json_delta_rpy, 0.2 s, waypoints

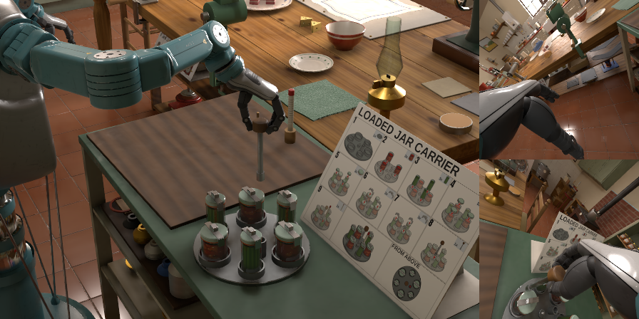R 406 -550 245, 0 0 -100, 62 -79 0, 26, tips 15 26 124, 24 67 125, 6 67 125. L 435 333 137, 0 0 -100, -97 -23 0, 96, tips 15 12 123, 21 -106 124, 4 -106 125. Base. Camera -605 -1576 1036, 58 63 -52, 73 -68 -1

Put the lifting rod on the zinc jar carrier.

{"right": {"position": {"x": -45.8, "y": -34.1, "z": -1.3}, "rotation": {"roll": 0.2, "pitch": 0.2, "yaw": -4.2}, "grip": 0.11, "thumb": {"thumb_x": 2.0, "thumb_y": 20.9, "thumb_z": -6.9}, "index": {"index_x": -1.9, "index_y": -10.9, "index_z": -3.0}, "middle": {"middle_x": -0.3, "middle_y": -9.8, "middle_z": -3.8}}, "left": {"position": {"x": 0.2, "y": -0.1, "z": -0.3}}}
